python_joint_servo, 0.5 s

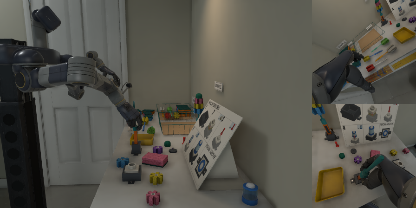R joints 28 95 -105 107 56 -72 137, 494 -52 901, 10 42 -90, 76 -61 -21, 21, tips 5 30 123, 24 62 125, 8 69 126, -10 42 57, -22 40 52. L joints -82 -66 147 121 87 -113 7, 292 407 1070, 0 0 -100, -100 0 0, 96, tips 15 12 123, 21 -106 124, 4 -106 125, -13 -107 122, -28 -104 102. Torso joints 535. Base. Camera 572 -1153 1204, 3 98 -17, 100 -3 -2
right.servo_j([0.495, 1.656, -1.831, 1.866, 0.982, -1.256, 2.388])
right.gripper.move(0.021)
right.move_thumb(0.005, 0.030, 0.123)
right.move_index(0.024, 0.062, 0.125)
right.move_middle(0.008, 0.069, 0.126)
right.move_ring(-0.010, 0.042, 0.057)
right.move_little(-0.022, 0.040, 0.052)
left.servo_j([-1.431, -1.156, 2.563, 2.106, 1.517, -1.977, 0.121])
left.gripper.move(0.096)
left.move_thumb(0.015, 0.012, 0.123)
left.move_index(0.021, -0.106, 0.124)
left.move_middle(0.004, -0.106, 0.125)
left.move_ring(-0.013, -0.107, 0.122)
left.move_little(-0.028, -0.104, 0.102)
torso.move(0.535)
base.move(0.000, 0.000, 0.000)

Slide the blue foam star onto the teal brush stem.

right.servo_j([0.680, 1.743, -1.783, 1.969, 1.067, -1.221, 2.292])
right.gripper.move(0.050)
right.move_thumb(0.013, 0.014, 0.124)
right.move_index(0.023, 0.078, 0.125)
right.move_middle(0.007, 0.081, 0.125)
right.move_ring(-0.010, 0.040, 0.062)
right.move_little(-0.021, 0.039, 0.058)
left.servo_j([-1.432, -1.158, 2.563, 2.103, 1.517, -1.976, 0.121])
